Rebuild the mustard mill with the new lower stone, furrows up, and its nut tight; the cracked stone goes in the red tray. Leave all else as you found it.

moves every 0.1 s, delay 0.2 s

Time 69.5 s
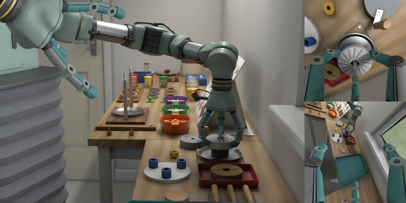C513 R472523429561552560573492432142t500418647i571541647m429541647e395545374 L548600546500600500518500598077t500546646i540477646m459477646e498531595

L498495500t500503500i502499500m498499500
L497488503500498500500t500503500i503498500m497499500
L495479508500495500500t500508500i506496500m494496500
L490473519500489500500t500510500i508495500m491495500
L484472529500484500500t500504500i503499500m497498500
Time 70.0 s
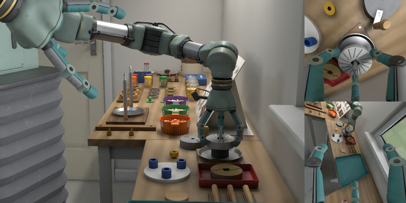C513 R472523429561552560573492432142t500418647i571541647m429541647e395545374 L548599546500600500517500598083t500549647i543475647m456475646e498531596

L480476537500480500500t500503500i503498500m498498500
L478480541500478500500
L478486542500477500500
L478489542500476500500i501500500
L478492541500476500500
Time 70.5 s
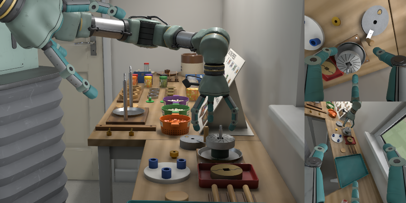C513 R472522429561551560573492432142t500418647i571541647m429541647e395545374 L543590557500600500497500600099t500557647i549471647m450471647e492526606

L478495540500476500500
L479500539500478500500
L480505536500480500500
L485509527500485500500
L489510518500490500500
